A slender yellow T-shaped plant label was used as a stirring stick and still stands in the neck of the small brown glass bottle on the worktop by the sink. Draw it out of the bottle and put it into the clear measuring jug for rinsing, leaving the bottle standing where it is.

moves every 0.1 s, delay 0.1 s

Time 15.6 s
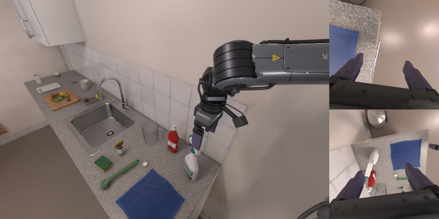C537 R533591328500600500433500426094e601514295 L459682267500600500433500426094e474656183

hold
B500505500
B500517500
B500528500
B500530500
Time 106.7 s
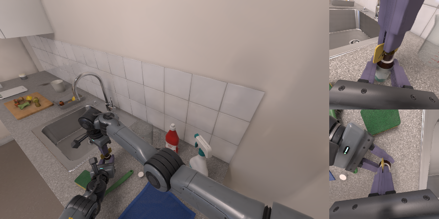C537 R428650359500600500417500556001e501600309 L428664363486534593599500516034e434601233

hold
hold
hold
hold
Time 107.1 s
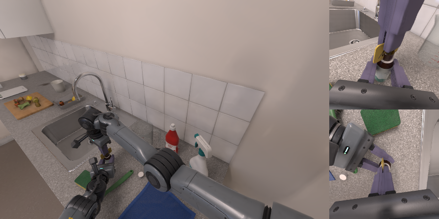C537 R428650359500600500417500556001e501600309 L428664363486534593599500516034e434601233

hold
hold
hold
hold
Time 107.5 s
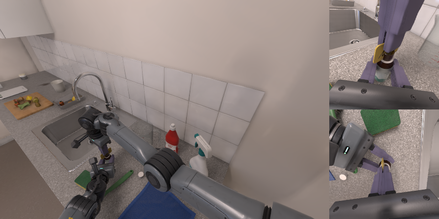C537 R428650359500600500417500556001e501600309 L428664363486534593599500516034e434601233

hold
hold
hold
hold
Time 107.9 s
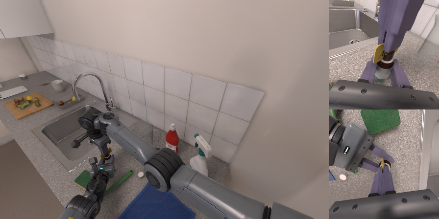C537 R428650359500600500417500556001e501600309 L428664363486534593599500516034e434601233

hold
hold
hold
hold
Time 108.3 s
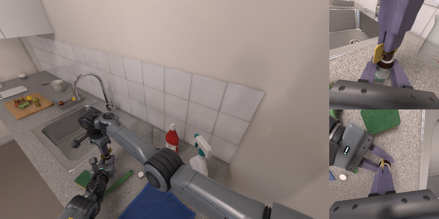C537 R428650359500600500417500556001e501600309 L428664363486534593599500516034e434601233

R499487500
hold
hold
hold
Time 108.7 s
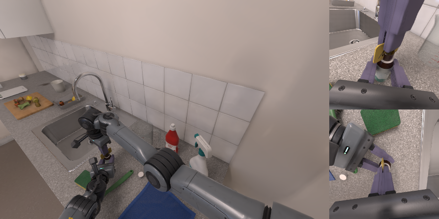C537 R428650359500600500417500556001e501599309 L428664363486534593599500516034e434601233

hold
hold
hold
hold
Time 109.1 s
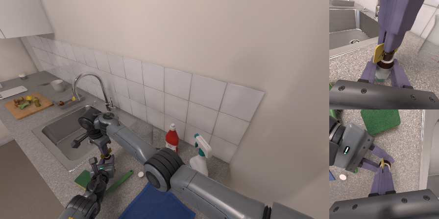C537 R428649359500600500417500556001e501599309 L428664363486534593599500516034e434601233

hold
hold
hold
hold
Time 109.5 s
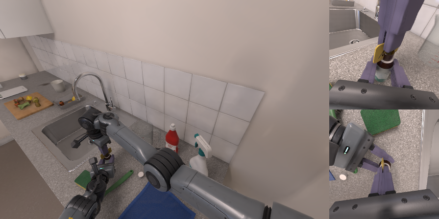C537 R428649359500600500417500556001e501599309 L428664363486534593599500516034e434601233

hold
hold
hold
hold
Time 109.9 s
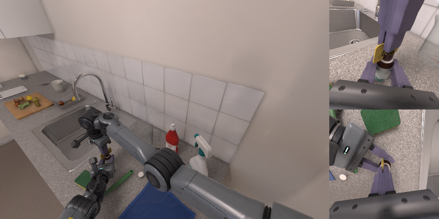C537 R428649359500600500417500556001e501599309 L428664363486534593599500516034e434601233

hold
hold
hold
hold
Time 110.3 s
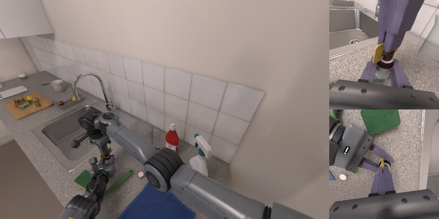C537 R428649359500600500417500556001e501599309 L428664363486534593599500516034e434601233

hold
hold
hold
hold
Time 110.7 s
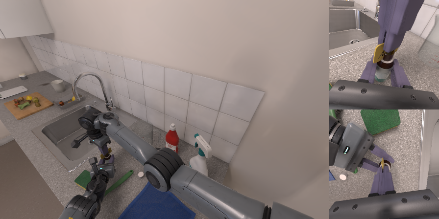C537 R428649359500600500417500556001e501599309 L428664363486534593599500516034e434601233

hold
hold
hold
hold
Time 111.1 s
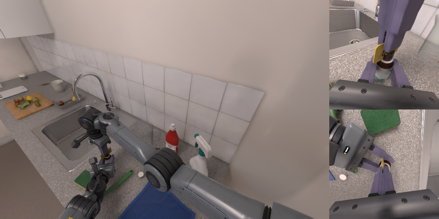C537 R428649359500600500417500556001e501599309 L428664363486534593599500516034e434601233

hold
hold
R499486500
hold
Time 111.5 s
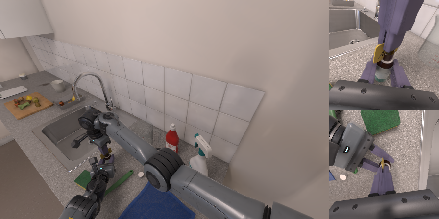C537 R428649359500600500417500556001e501599309 L428664363486534593599500516034e434601233

hold
hold
hold
hold
